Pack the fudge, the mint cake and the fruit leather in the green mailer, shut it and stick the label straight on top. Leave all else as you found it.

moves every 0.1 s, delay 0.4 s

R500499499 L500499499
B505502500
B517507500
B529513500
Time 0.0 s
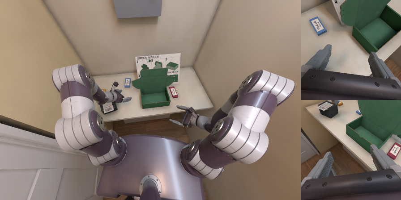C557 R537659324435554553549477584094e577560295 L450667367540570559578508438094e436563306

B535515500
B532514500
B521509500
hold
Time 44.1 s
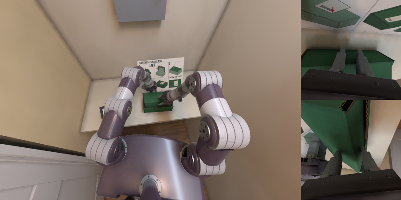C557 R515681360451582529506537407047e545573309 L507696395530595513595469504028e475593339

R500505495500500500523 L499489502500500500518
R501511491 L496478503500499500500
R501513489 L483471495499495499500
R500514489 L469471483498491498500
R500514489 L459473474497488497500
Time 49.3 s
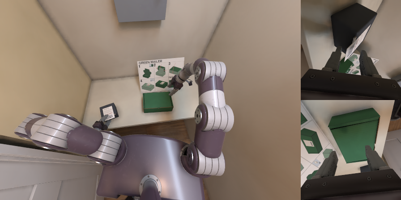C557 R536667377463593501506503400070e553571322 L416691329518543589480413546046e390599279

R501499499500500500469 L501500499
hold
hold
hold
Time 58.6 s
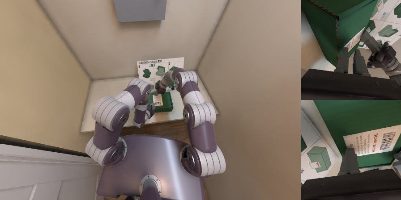C558 R509688383462593500508503400000e537590330 L504684354545543578497413550016e484591319

R503506472 L489492502
R502511486 L496496501
R501511495
hold
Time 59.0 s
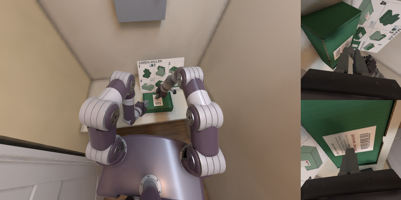C558 R510686370462593501508504400000e538579324 L491676356545543578497413550016e467583322

hold
R501492499499500500540 L499490499500500500540
R503482499499500500540 L497480499500500500540
R512472500500500500540 L488476498500500500538
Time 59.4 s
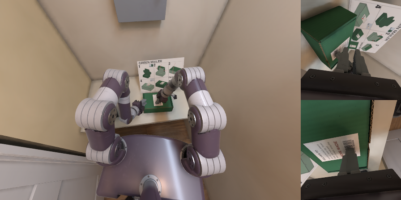C557 R511689362462593500508504400000e538578323 L487674357545543579497413550016e463581322

R522468500500500500526 L478476496
R528468501 L478481497
R531469501 L484488498
R531471502 L492494500
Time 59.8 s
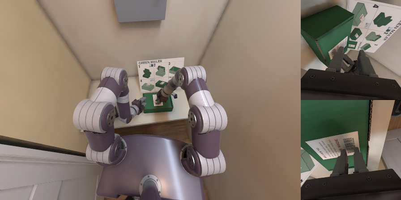C558 R512686362462593500508503400034e539576322 L487669356544543579497413550053e462576320

R529473502
R523478501
R516484500
R508492499
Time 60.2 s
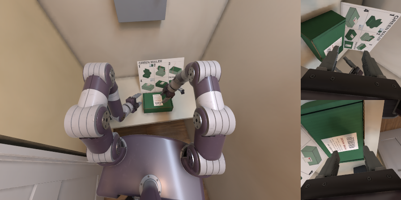C557 R523672363462593500508504400060e546566318 L478661356545543578497413550060e452568316

R502498499 L499499499
hold
hold
hold
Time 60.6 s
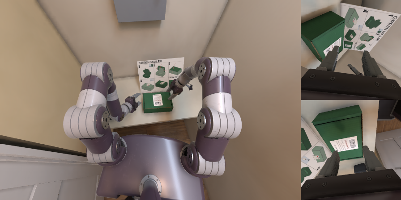C557 R533662364462593500508503400060e551561314 L477661356545543578497413550060e451567316

hold
hold
hold
hold
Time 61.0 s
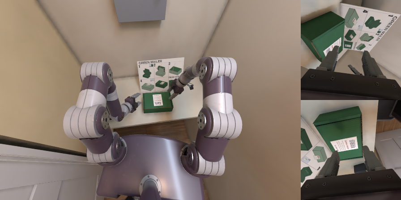C558 R533662364463593500508503400060e552561314 L477661356545543578497413550060e451567316

R500499499
hold
hold
hold
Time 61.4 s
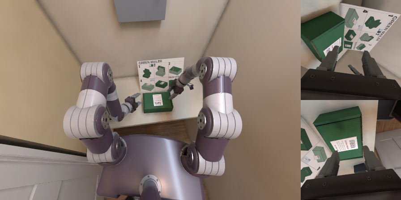C557 R533662364463593500508503400060e552561314 L477661356545543579497413550060e451567316

hold
hold
hold
hold
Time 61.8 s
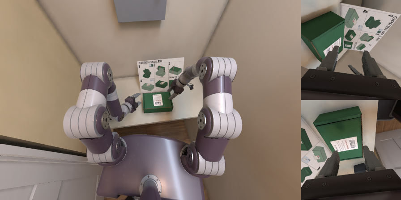C557 R533662364463593500508503400060e552561314 L477661356545543578497413550060e451567316

done
